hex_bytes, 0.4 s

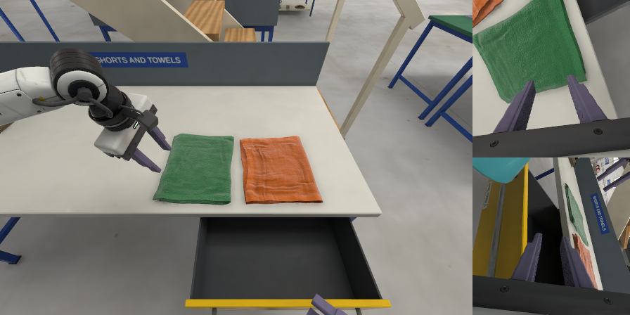R 172 529 21, -71 26 65, 17 -83 53, 32. L -202 385 332, 10 97 24, -27 26 -93, 55. Base. Head 0 49. Camera 1356, 0 76 65, 100 0 0

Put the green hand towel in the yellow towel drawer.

77D9BFABA8918218F1B267C27A98857B67FF7AB916800800800800800
